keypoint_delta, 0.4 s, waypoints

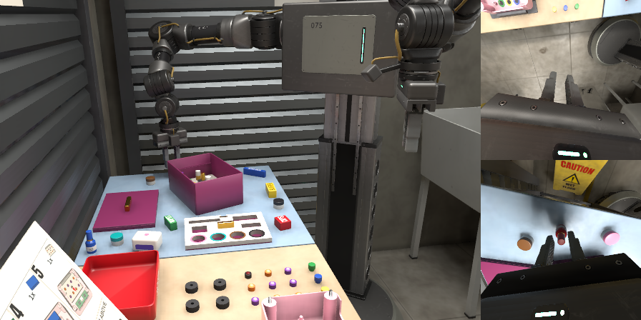R -252 500 1395, 0 100 0, 84 0 54, 27. L 312 238 750, 1 100 1, 19 -1 98, 19. Base. Camera 553, -1 33 94, 100 2 0

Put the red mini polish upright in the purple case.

R501502500513500508486501491 L500500500 B500500500
